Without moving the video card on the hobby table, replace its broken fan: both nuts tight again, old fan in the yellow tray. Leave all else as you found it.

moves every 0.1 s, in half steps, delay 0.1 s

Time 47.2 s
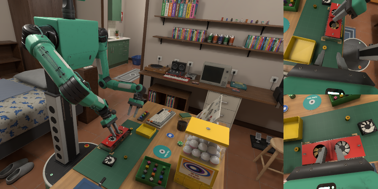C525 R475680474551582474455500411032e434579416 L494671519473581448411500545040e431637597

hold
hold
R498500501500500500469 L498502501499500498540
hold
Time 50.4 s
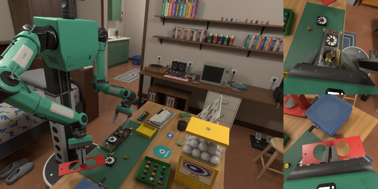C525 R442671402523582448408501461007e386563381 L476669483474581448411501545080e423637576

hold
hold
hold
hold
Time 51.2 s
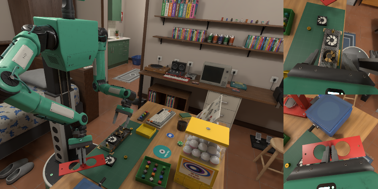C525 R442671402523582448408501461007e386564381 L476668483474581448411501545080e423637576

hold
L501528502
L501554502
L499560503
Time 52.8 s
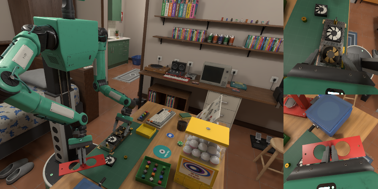C525 R442671403523582448408501461007e386564381 L476685483474581448411500545078e424637577

L498502501500500500460
L500502500498500501490
L501494502498500501490
L499480503500500500490
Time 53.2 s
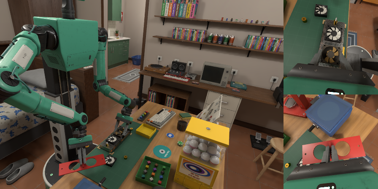C525 R442671403523582448408501461007e386563381 L476685483473581447411500545059e424637577

L502462504
L510450506
L534456516500502500500
L567476527
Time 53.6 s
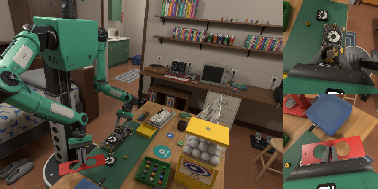C525 R442671403523582448408501461007e386564381 L478676484474581448411500545059e425637577

L589494538500504500500
L597498540500504500500
L594498540
L593496541500502500500
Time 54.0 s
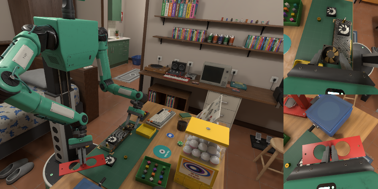C525 R443671403523582448408500461007e386564381 L497674491472581449412500548059e438636577

L593496541499504498500
L591498537499504498500
L577500533
L557498526
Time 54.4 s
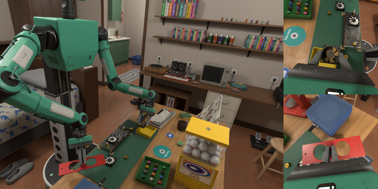C525 R442671403523582448408501461007e386563381 L517673498471581449413500550059e454632578

L535498518
L513500507
hold
L498502501500502500500
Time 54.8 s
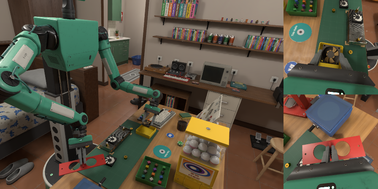C525 R442671403523582448408501461007e386563381 L524673501471581449413500550059e460629578

hold
L499500503
hold
hold
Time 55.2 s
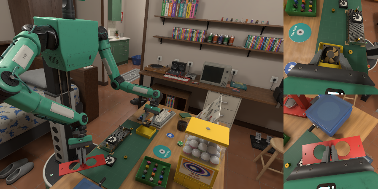C525 R442671403523582448408500461007e386563381 L524673501470581449414500551059e461629578

hold
L498522505500498500500
L497544506
L497554506500498500500
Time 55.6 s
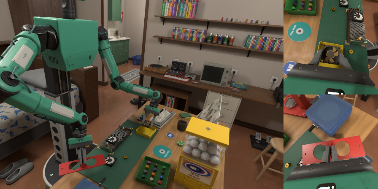C525 R442671403523582448408501461007e386563381 L523676502471581449414500550059e460629578

L498552505
L499546503
L499538503
L499530503
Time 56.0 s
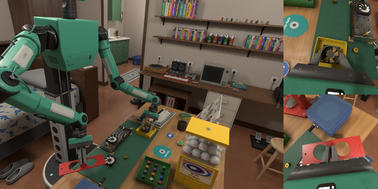C525 R442671403523582448408501461007e386563381 L523686502471581449413500550059e460629577

L499522503
L501510502
L501504502
hold
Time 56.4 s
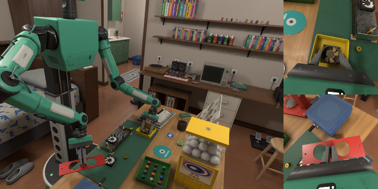C525 R442671403523582448408501461007e386563381 L523690502471581449413500550059e460629576

hold
L498500501500500500510
L498502501500500500508
L499502503
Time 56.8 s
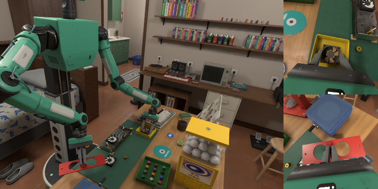C525 R442671403523582448408501461007e386563381 L523690502471581449413500550059e460629576

hold
hold
hold
L499496503
